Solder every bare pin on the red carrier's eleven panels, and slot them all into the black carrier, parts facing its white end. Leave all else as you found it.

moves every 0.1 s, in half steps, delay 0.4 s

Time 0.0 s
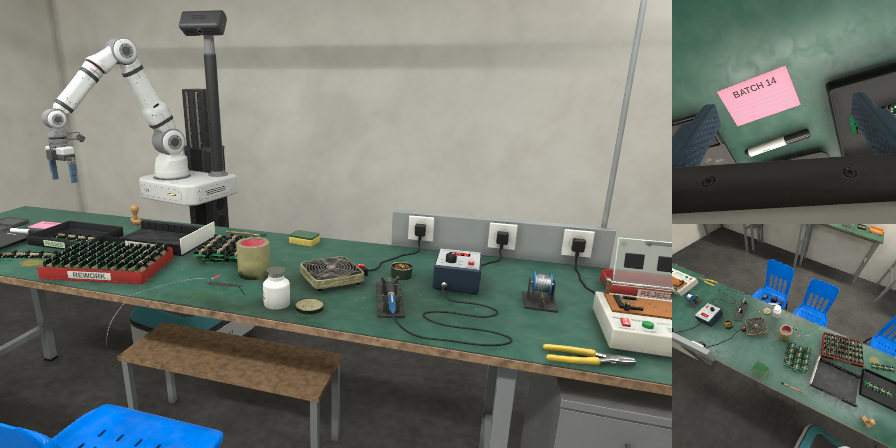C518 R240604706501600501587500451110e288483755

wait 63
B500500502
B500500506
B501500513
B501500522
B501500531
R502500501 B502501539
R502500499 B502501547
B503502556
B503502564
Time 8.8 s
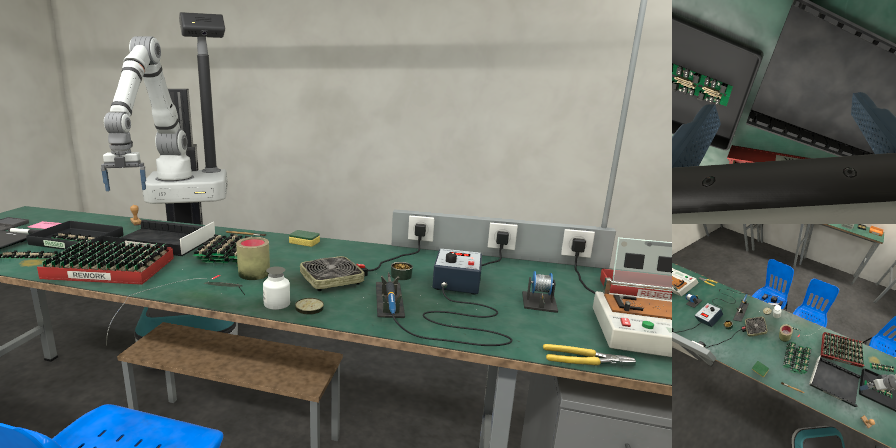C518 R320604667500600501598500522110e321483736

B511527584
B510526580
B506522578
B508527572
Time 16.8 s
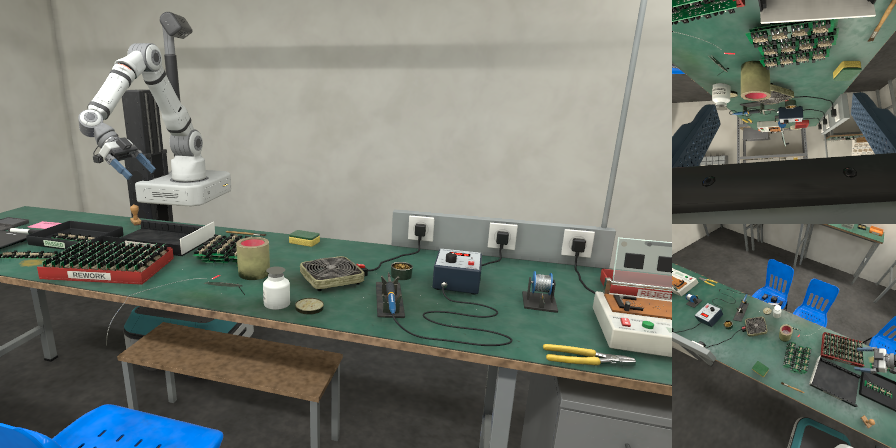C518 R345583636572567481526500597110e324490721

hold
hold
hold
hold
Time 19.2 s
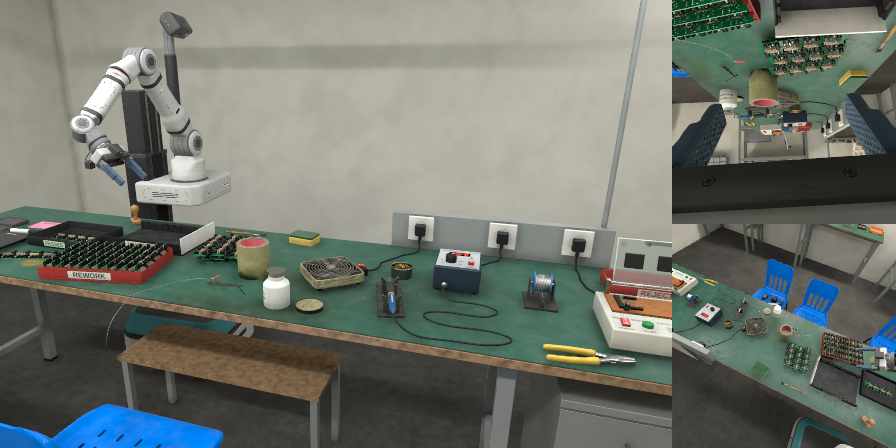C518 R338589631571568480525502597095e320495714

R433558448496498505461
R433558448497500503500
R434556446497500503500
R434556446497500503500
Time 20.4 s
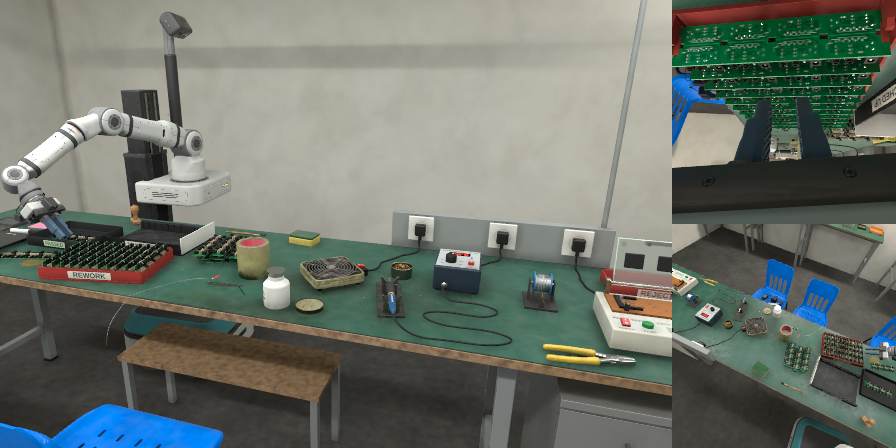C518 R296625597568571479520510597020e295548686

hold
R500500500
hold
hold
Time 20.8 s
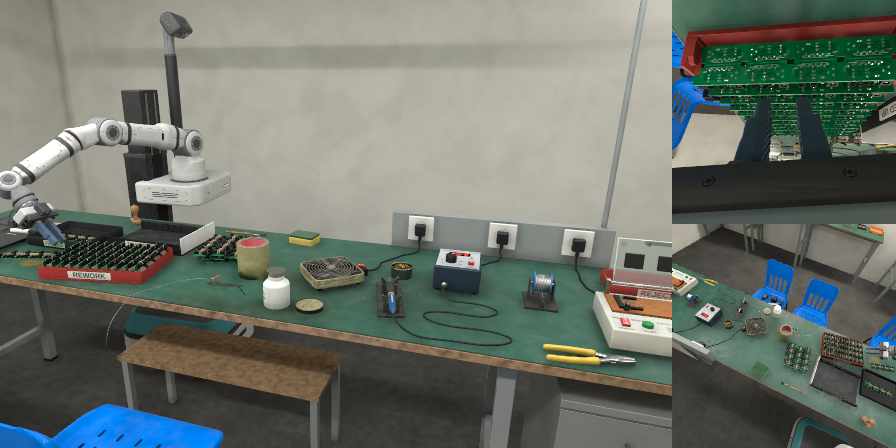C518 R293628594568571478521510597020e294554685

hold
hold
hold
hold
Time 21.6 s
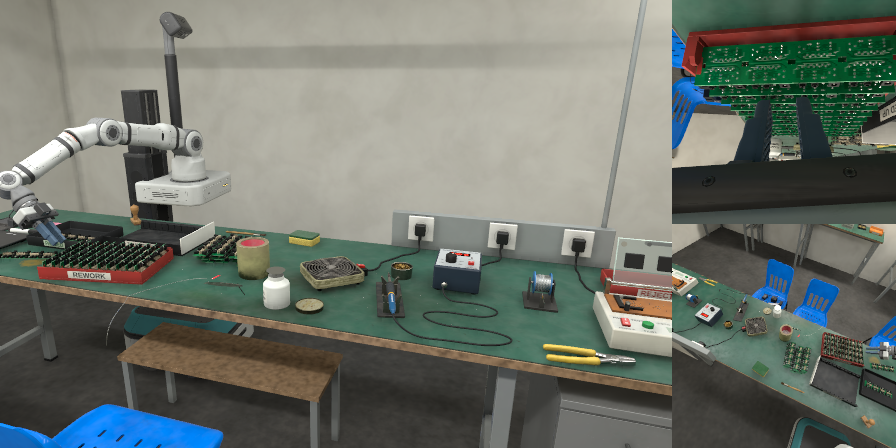C518 R293628594567570478521510597020e294554685

hold
hold
hold
hold
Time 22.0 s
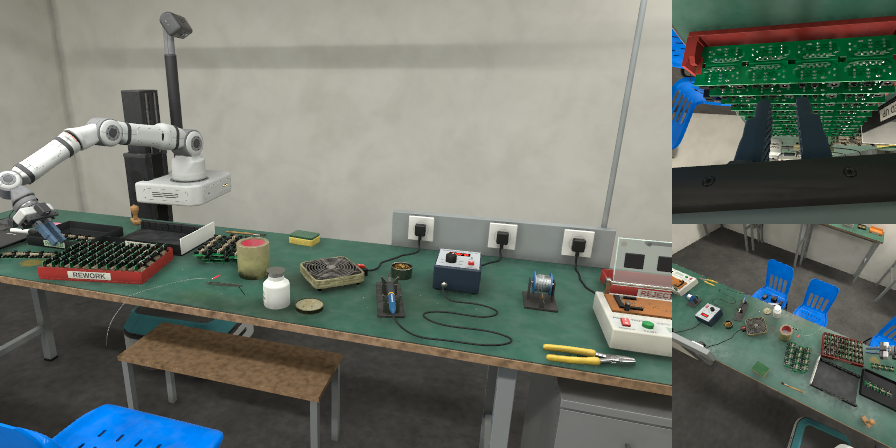C518 R293628594567570478521510597020e294554685

hold
hold
hold
hold
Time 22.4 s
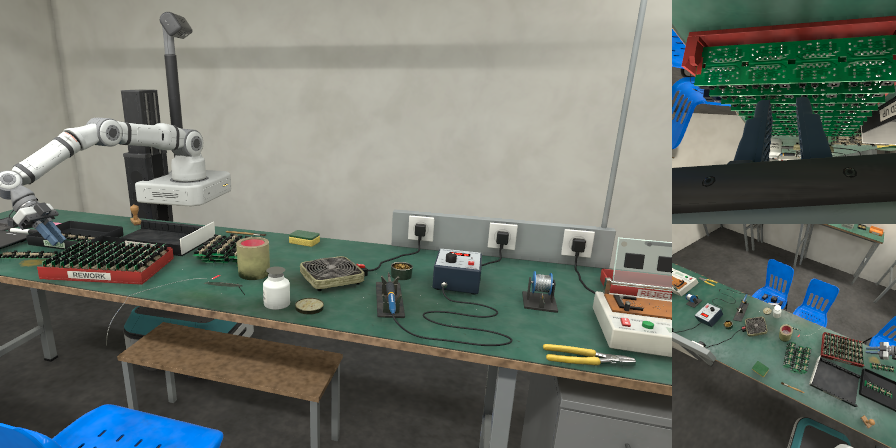C518 R293628594567570478521510597020e294554685

hold
hold
hold
hold
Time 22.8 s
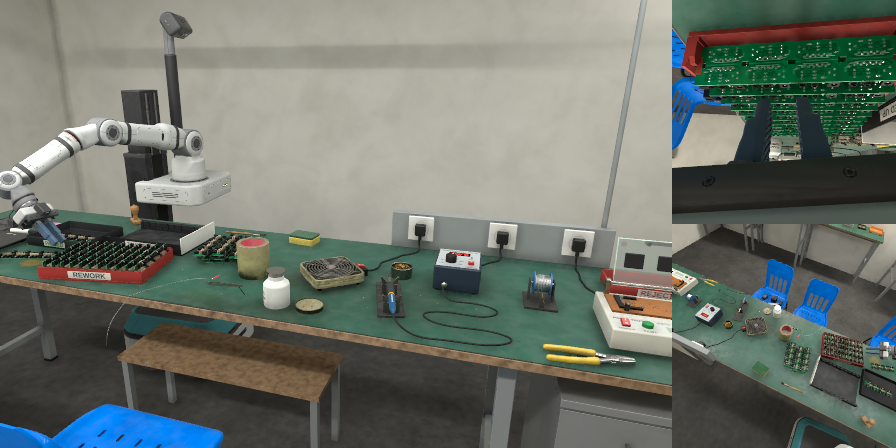C518 R293628594567570478521510597020e294554685

hold
hold
hold
hold
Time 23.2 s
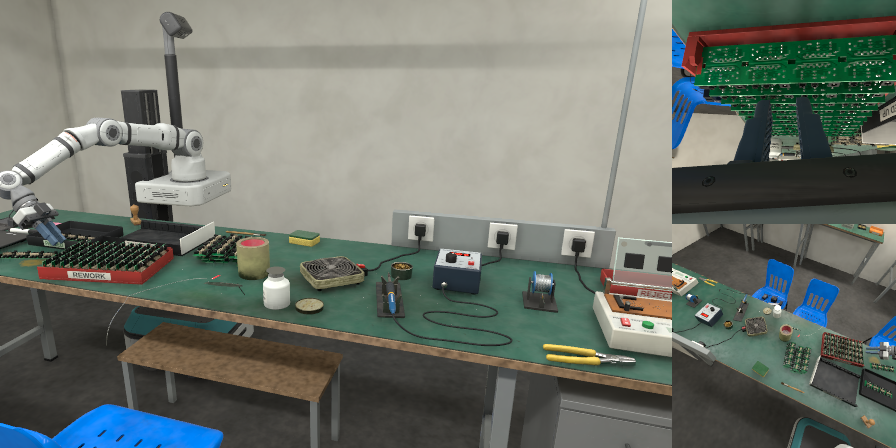C518 R293628594567570478521510597020e294554685

hold
hold
hold
hold
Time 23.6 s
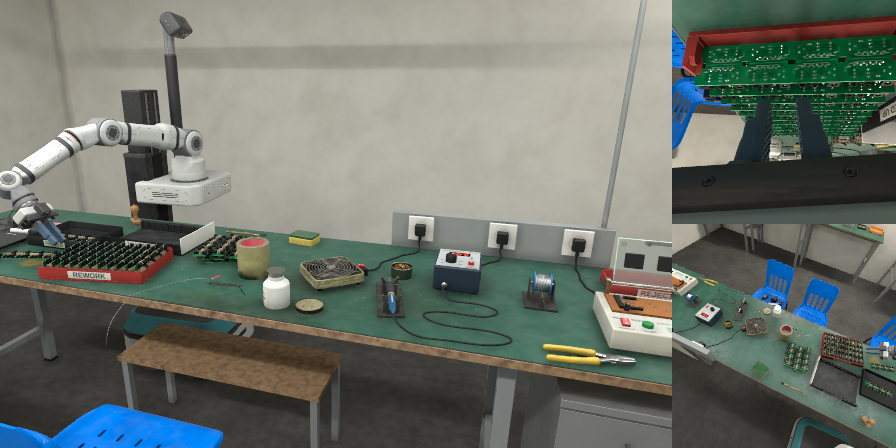C518 R293628594567570478521510597020e294554685

hold
hold
hold
hold
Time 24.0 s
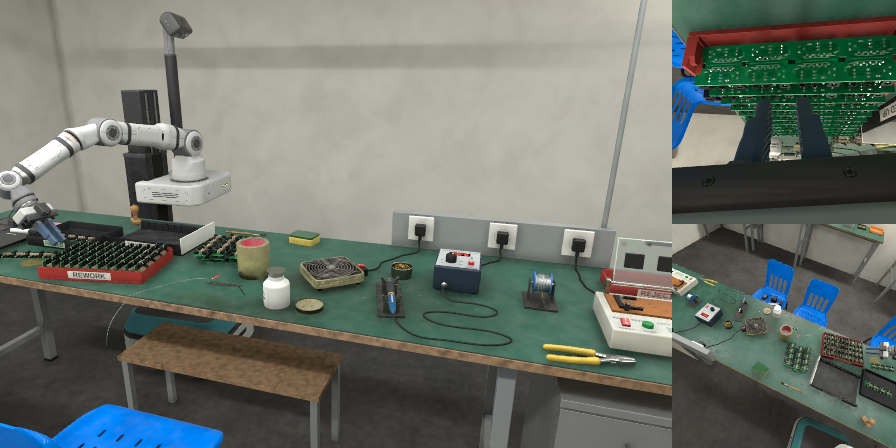C518 R293628594567570478521510597020e294554685

hold
hold
hold
hold
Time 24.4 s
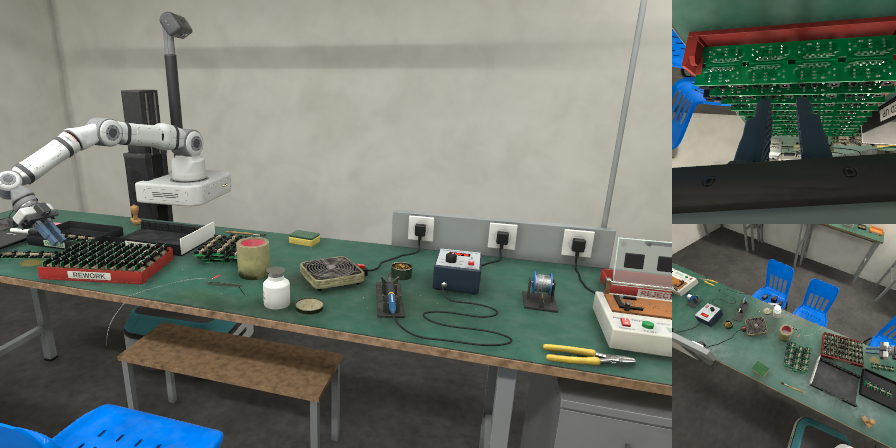C518 R293628594567570478521510597020e294554685

hold
hold
hold
hold
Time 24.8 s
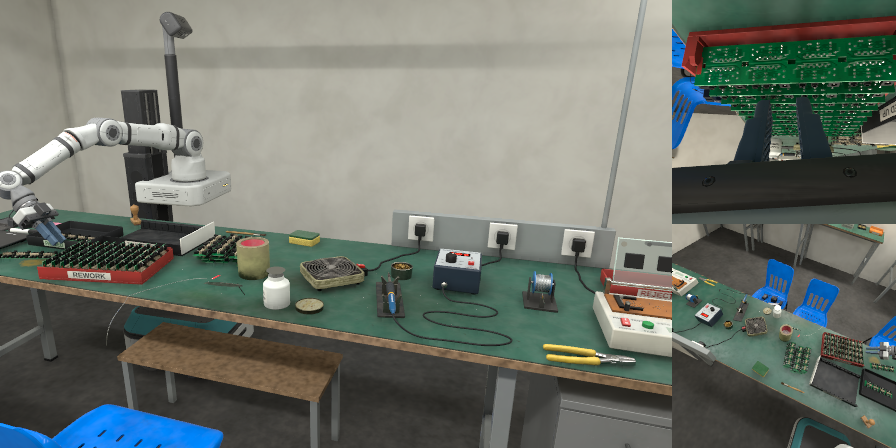C518 R293628594567570478521510597020e294554685

hold
hold
hold
hold
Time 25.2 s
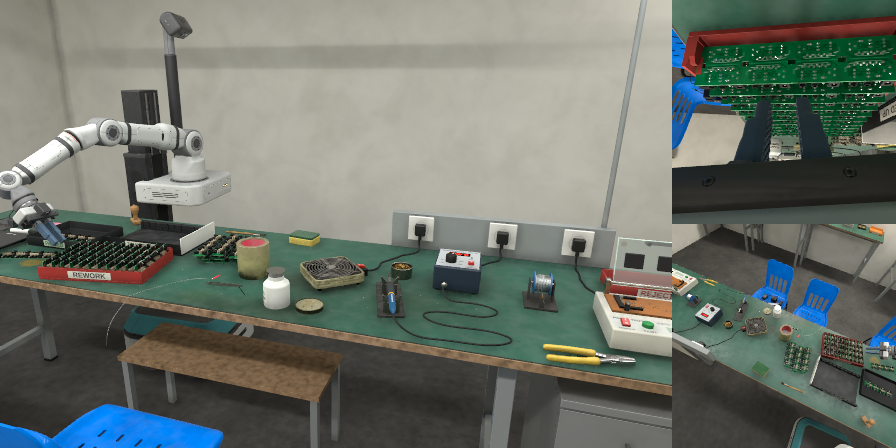C518 R293628594567570478521510597020e294554685

hold
hold
hold
hold
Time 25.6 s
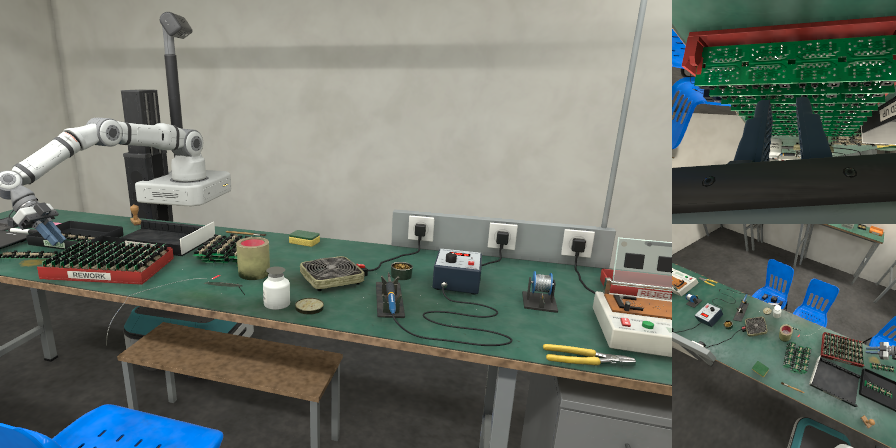C518 R293628594567570478521510597020e294554685

hold
hold
hold
hold
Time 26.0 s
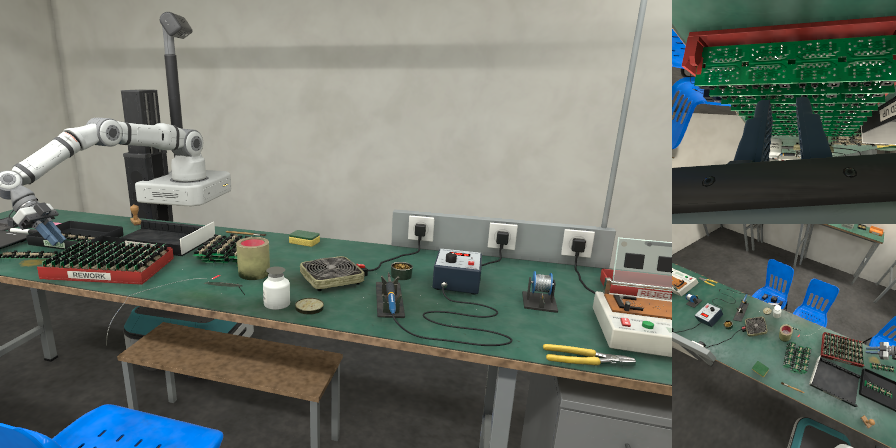C518 R293628594567570478521510597020e294554685

hold
hold
hold
hold
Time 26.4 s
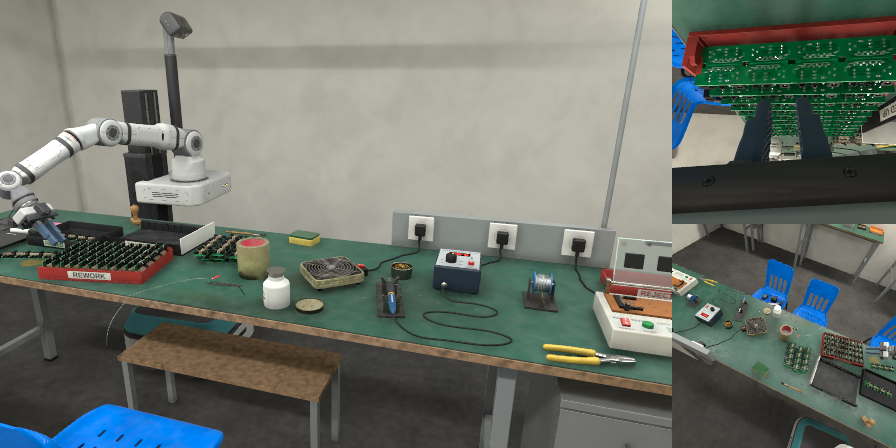C518 R293628594567570478521510597020e294554685

hold
hold
hold
hold
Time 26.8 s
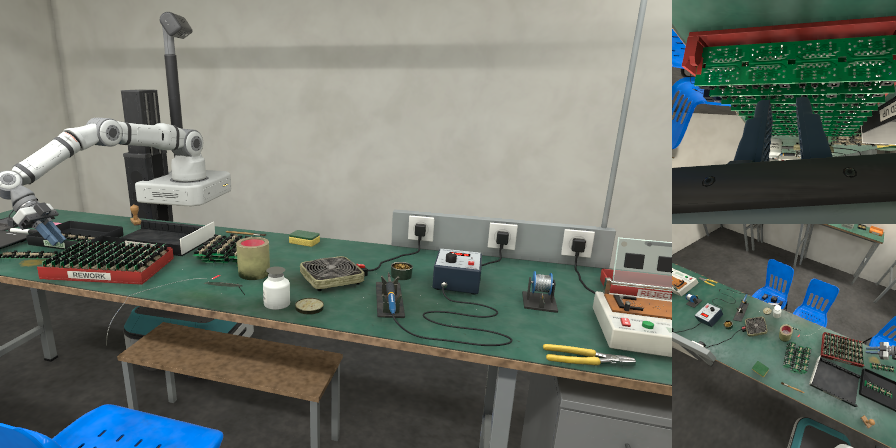C518 R293628594567570478521510597020e294554685

hold
hold
hold
hold
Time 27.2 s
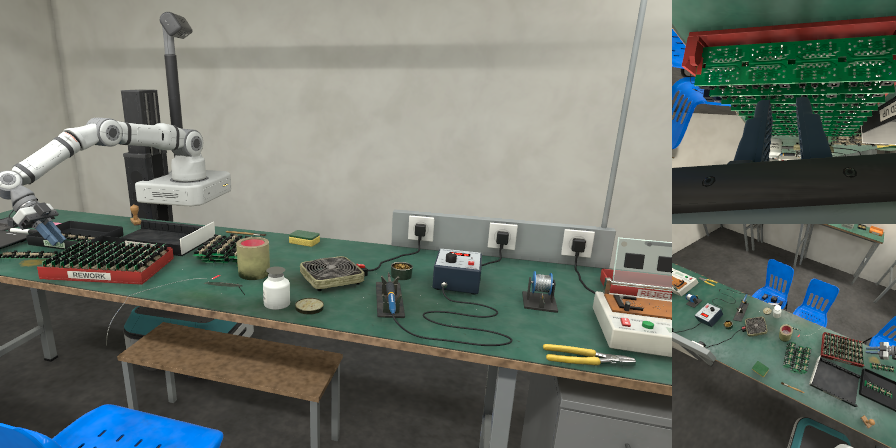C518 R293628594567570478521510597020e294554685

hold
hold
R501500502505512504500
R502500507512524508500
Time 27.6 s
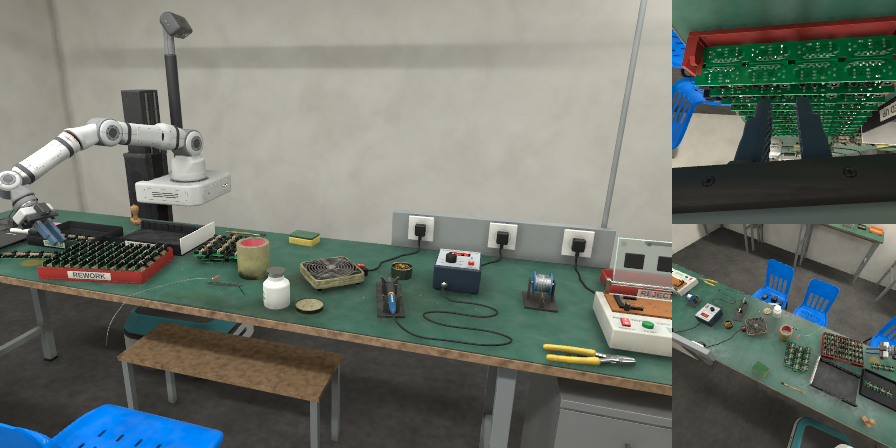C518 R293628594567570478521510597020e294554685

R506498510516530509500
R504500509516532509500
R502500509518532511500
R501498511518532511500
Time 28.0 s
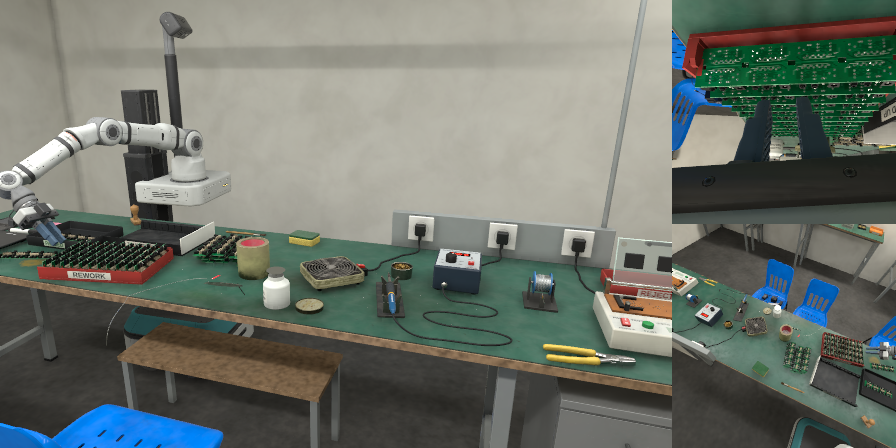C518 R293628594566571477524509597020e294552685

R503500511518534509500
R503500511516534509500
R503500511516532509500
R503500511518532509500
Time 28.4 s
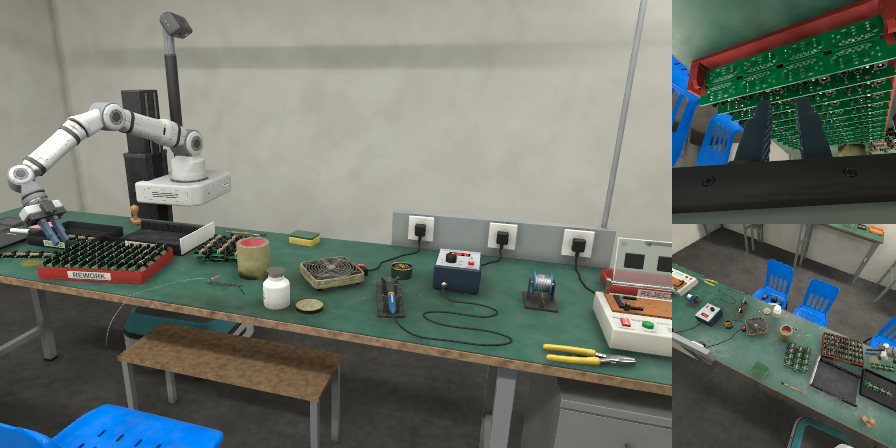C518 R294628597555579472545500589020e298540687

R503500511518532509500
R503500511518532511500
R503500513518532511500
R503500513516532509500
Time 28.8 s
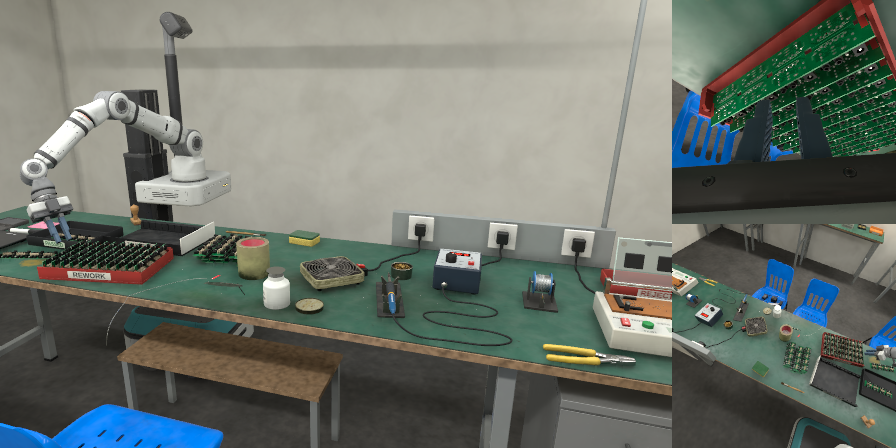C518 R294628599542586470566493575020e302531690

R505500514516532509500
R503498513518532509500
R505498514518532509500
R505500514518532509500
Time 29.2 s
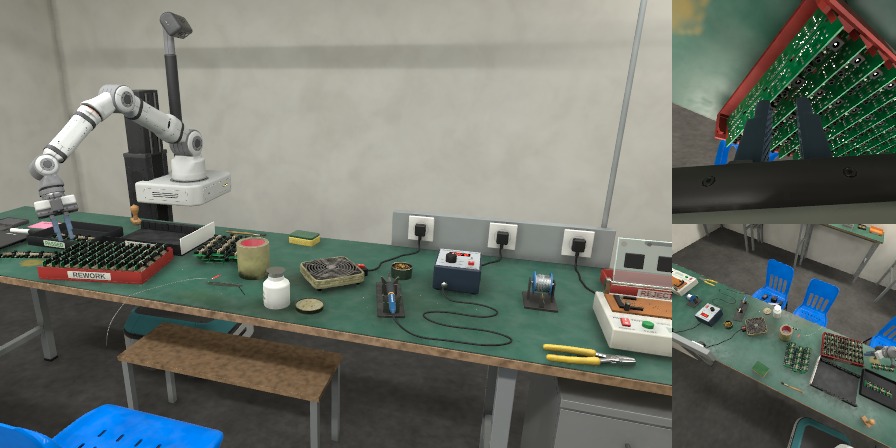C518 R295628602529592474583490556020e307525691

R504500516516534509500
R505500514516534509500
R504498516518532509500
R505498514518532509500
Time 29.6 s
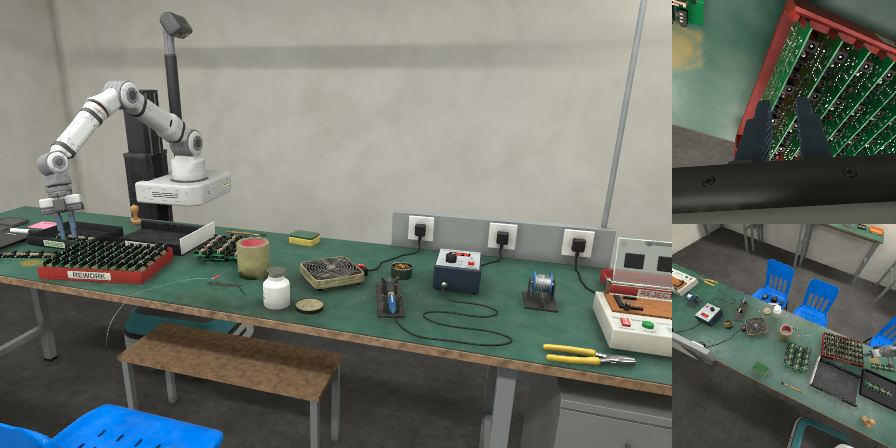C518 R296628605517597480594491533020e311522691

R505500514516530509500
R505500514514526508500
R502498509509516505500
hold
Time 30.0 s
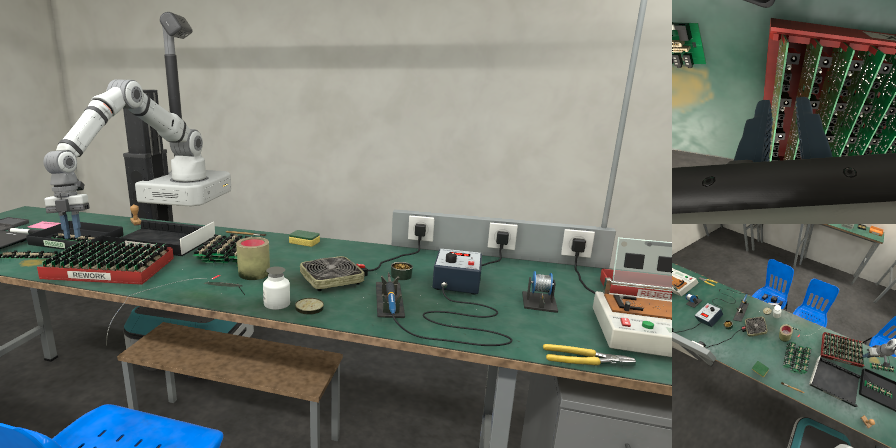C518 R296628608506599490600495508020e315522690

hold
hold
hold
hold
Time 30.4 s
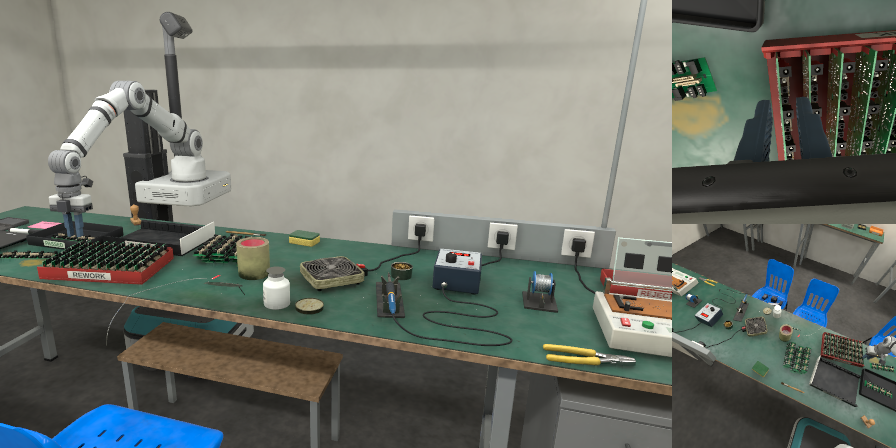C518 R297628610499600499599501490020e317523689

hold
hold
hold
hold
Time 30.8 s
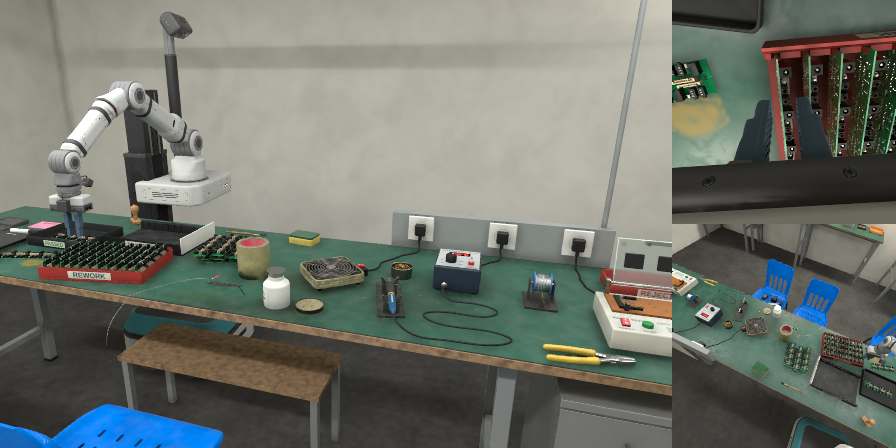C518 R297628610499600500599500490020e317523689

hold
hold
hold
hold
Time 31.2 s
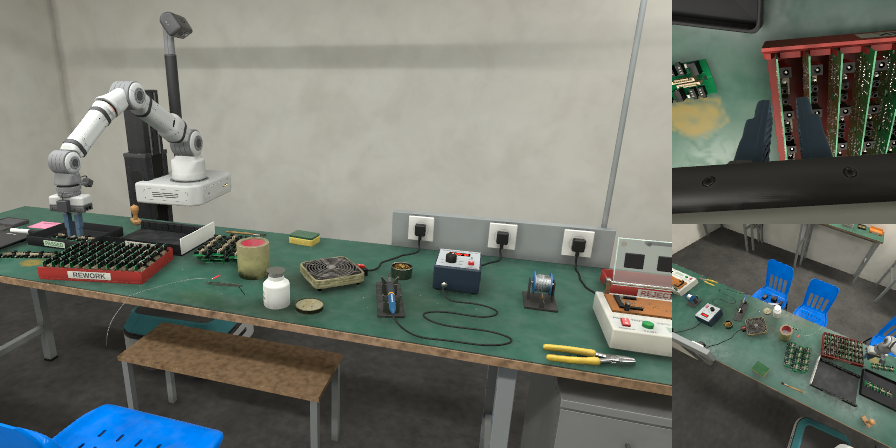C518 R297628610500600500599500490020e317523689

hold
hold
hold
hold
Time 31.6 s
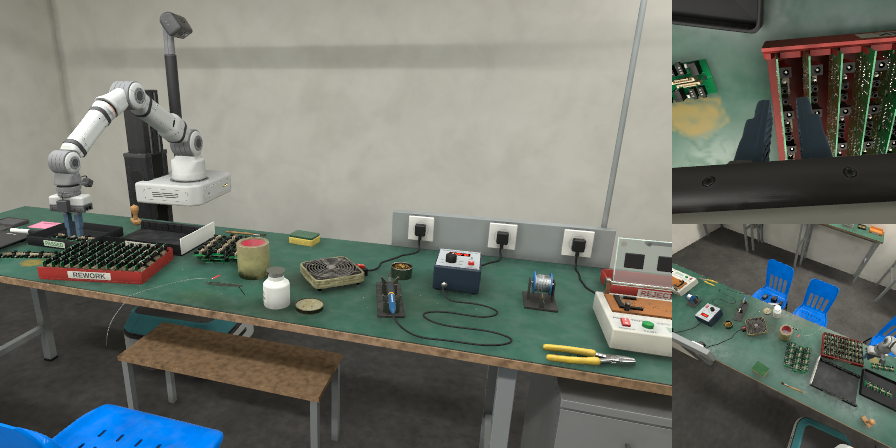C518 R297628610500600500599500490020e317523689

hold
hold
R500520500
R500540500501502498500
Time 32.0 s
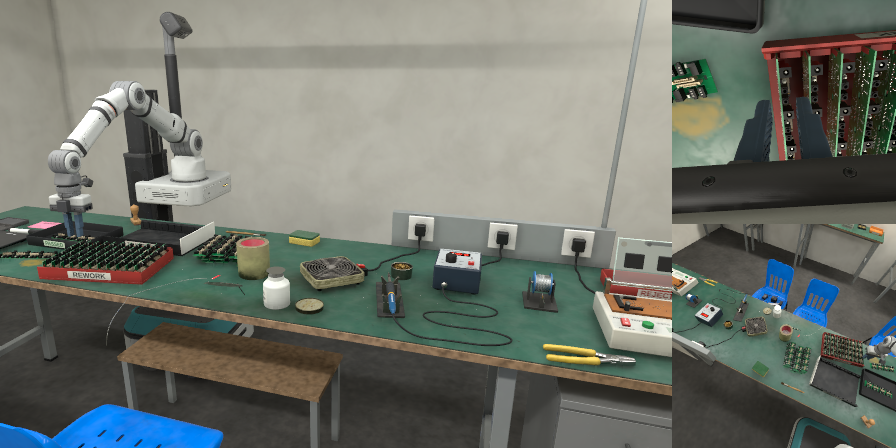C518 R297628610500600500599500490020e317523689

R500546500
R501536498
R500520500
hold
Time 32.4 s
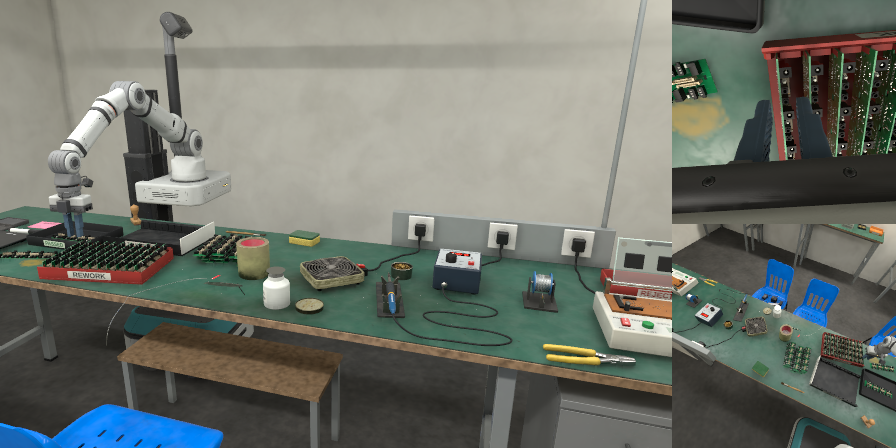C518 R297629610500600499599500490020e317524688

R500500500
R500500500500500500480
hold
hold
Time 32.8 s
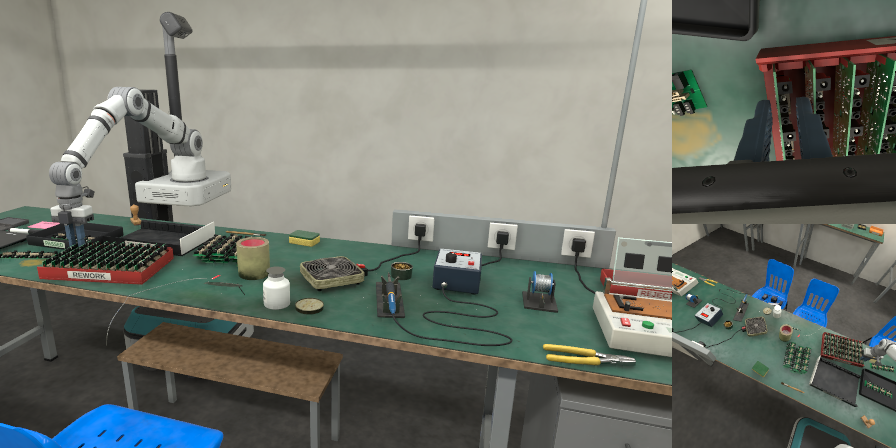C518 R297637610500600500599500489020e316528686

hold
hold
hold
R504496501500500500500
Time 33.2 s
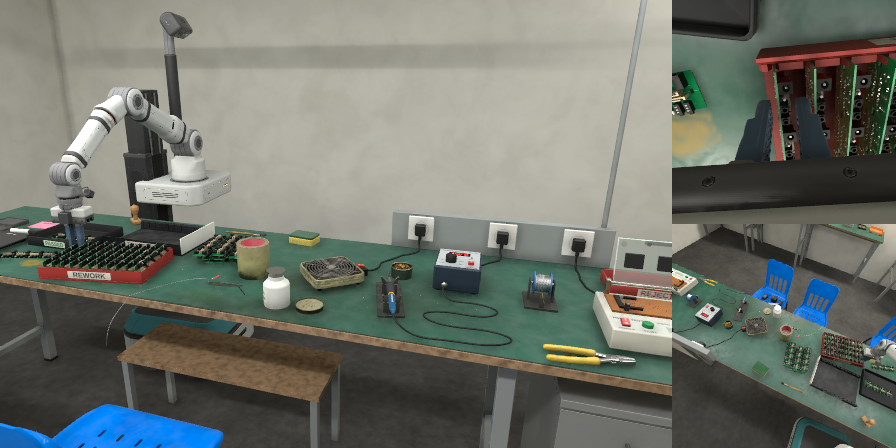C518 R297637610500600500599500489014e316528686

R504474501
R504450499
R504432501
R505428504
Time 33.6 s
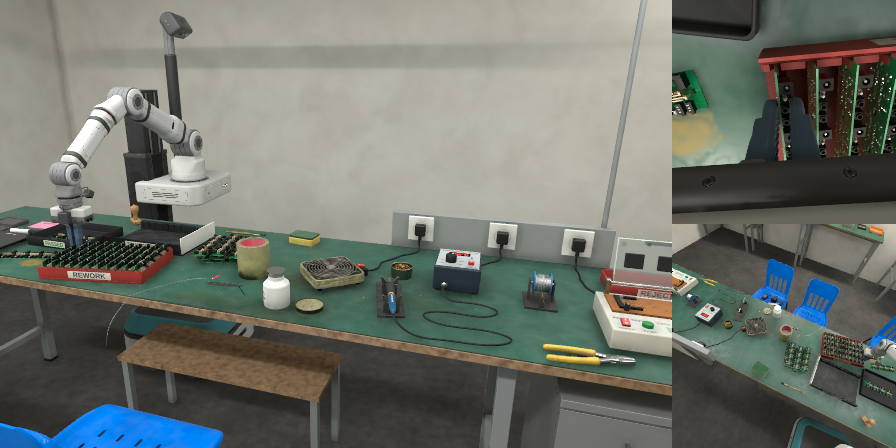C518 R297637610500600500599500489008e316528686

R507422512498502499500
R512418524498504501500
R521414537498504501500
R527418547496506501500
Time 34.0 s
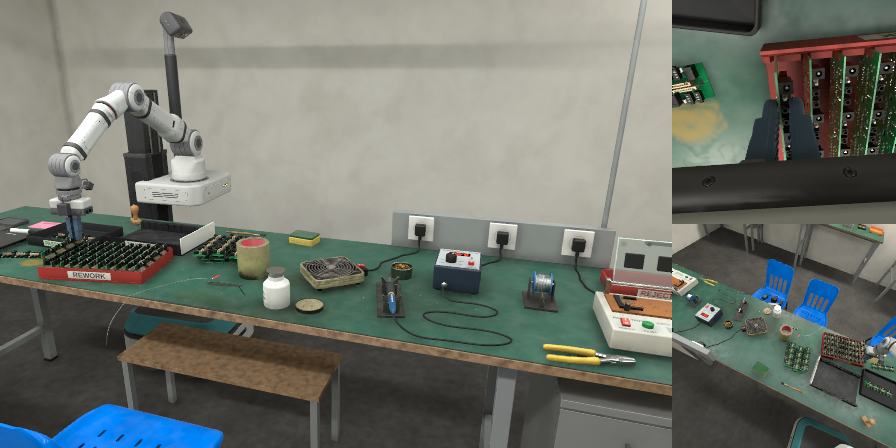C518 R297628610500600500599500489008e317523689

R533430559494506500500
R539442571494508500500
R541450576494508500500
R541452576494510500500
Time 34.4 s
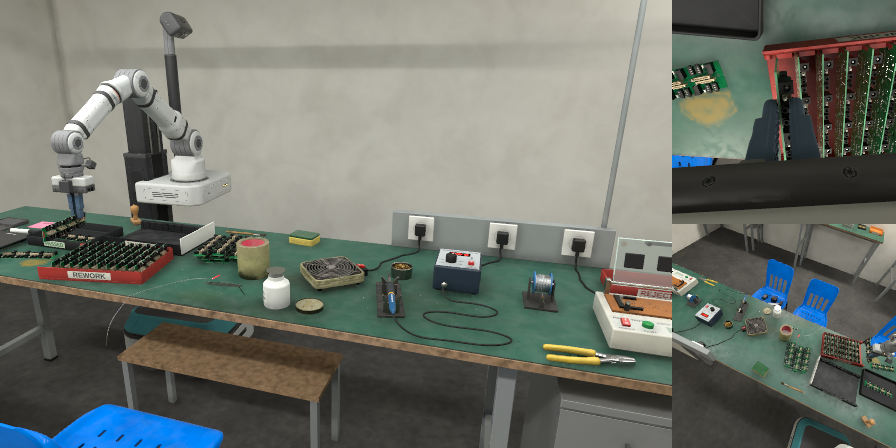C518 R300611615499600498599500487008e320511697

R543454576494510500500
R543454576493510502500
R543454576495508503500
R542456574496508501500
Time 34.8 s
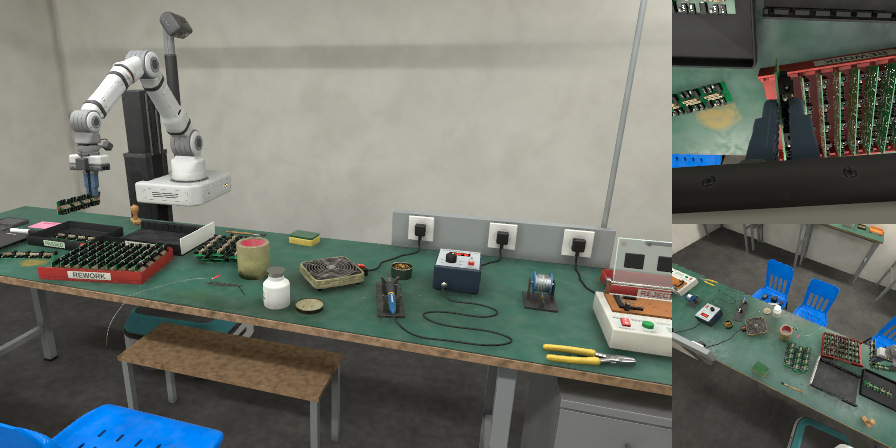C518 R307598630499600493598500481008e326495713

R534464563496508501500
R527472547496506501500
R514486525
R504496507
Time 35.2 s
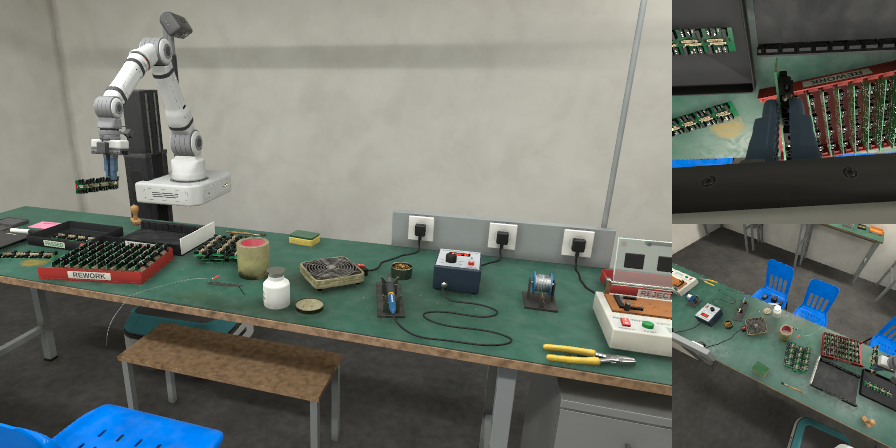C518 R316588646496599488597500474008e332483732

R500500500
hold
hold
hold
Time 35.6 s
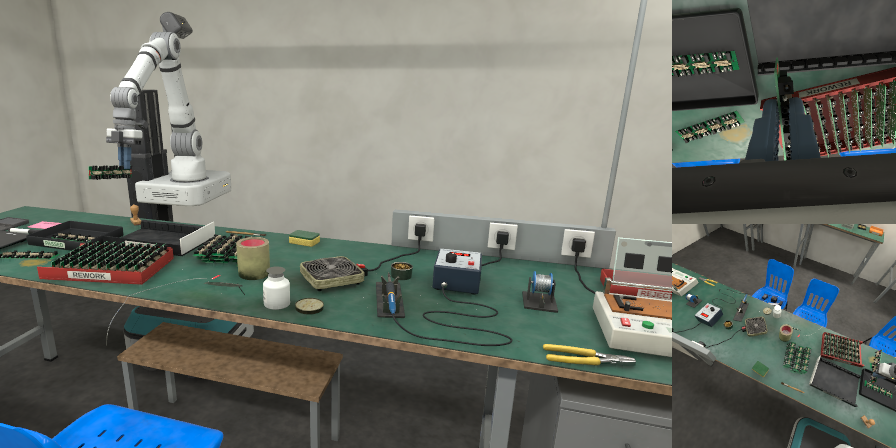C518 R322583657495599485595500470008e336478745

hold
hold
hold
hold
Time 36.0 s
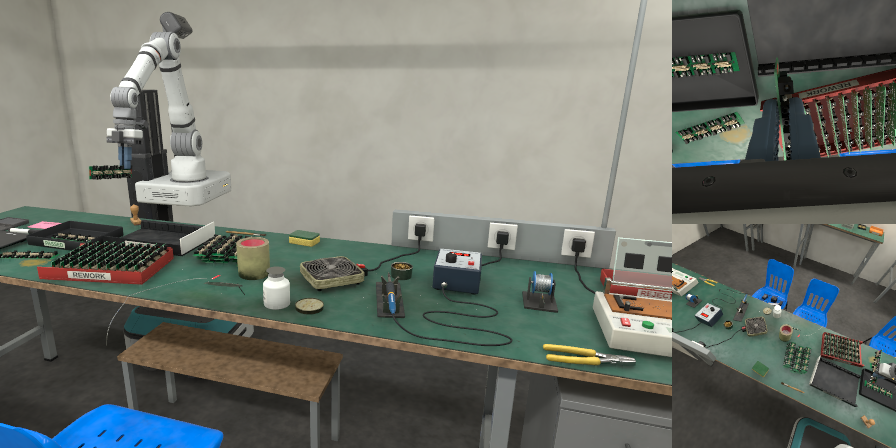C518 R322583657495599485596500470008e336478745

hold
R502500499
B502500499
B505500499
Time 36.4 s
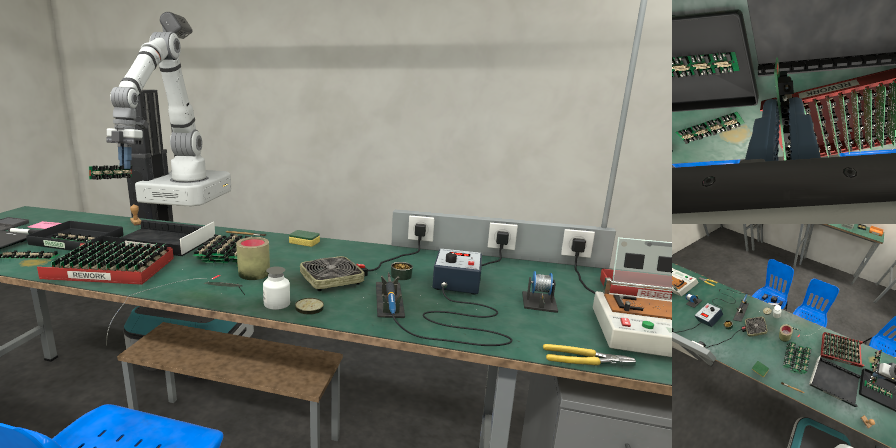C518 R322583657495599485596500470008e336478745

B508500499
B511500499
B514500499
B516500499
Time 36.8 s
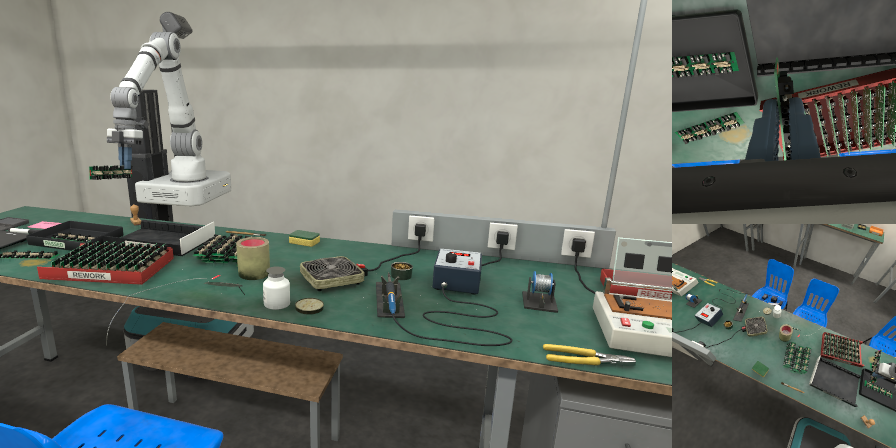C518 R322583656495599485596500470008e336478745

B519500499
B522500499
B525500499
B528500499
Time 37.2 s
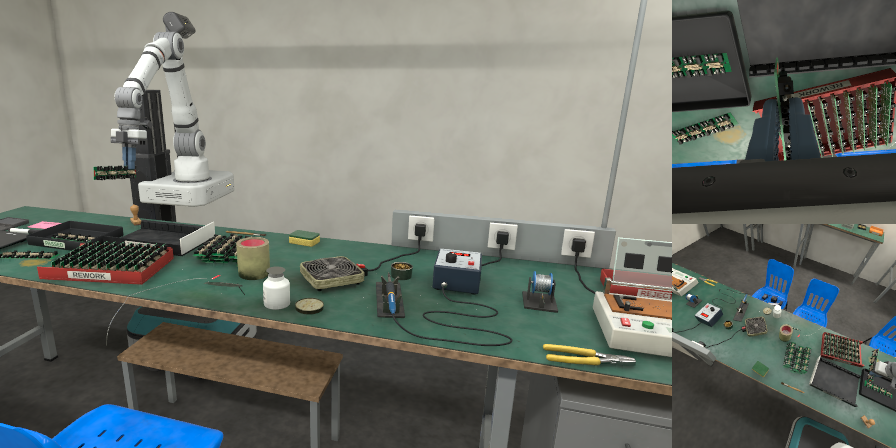C518 R327583655495599485596500470008e341478744

B530500499
B532500499
B535500499
B538500499
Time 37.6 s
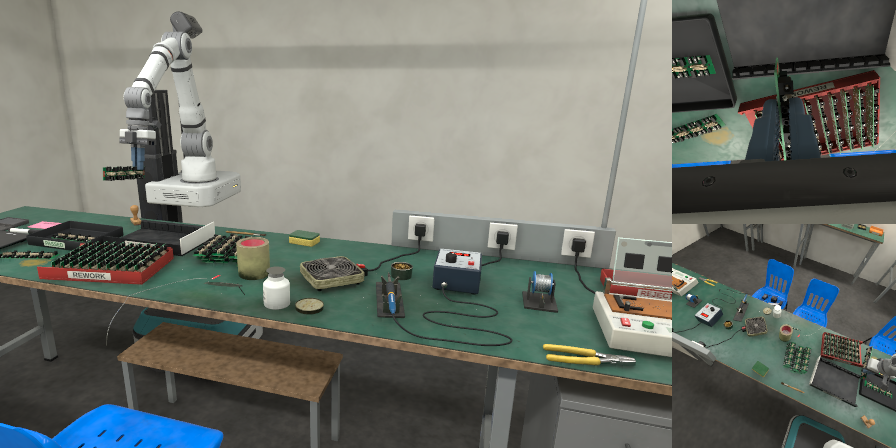C518 R336583653495599485596500470008e349478741

B540500499
B542500499
B544500499
B546500499
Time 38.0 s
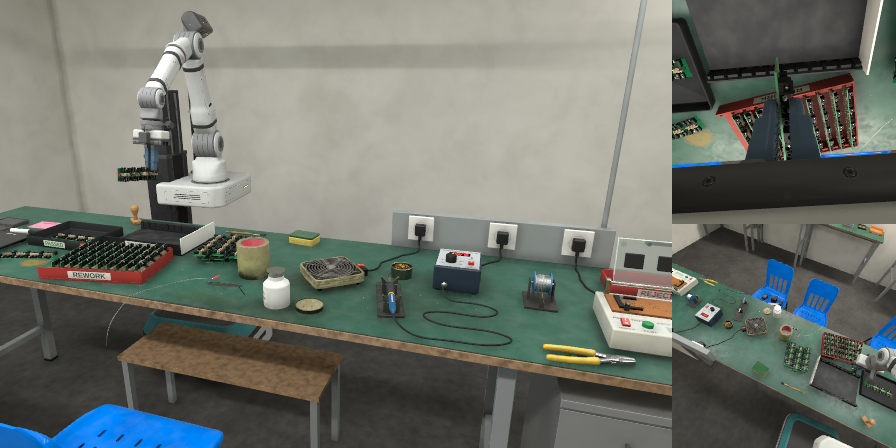C518 R349583649495599485596500470008e363478738

B548500499
B550500499
B551500499
B553500499
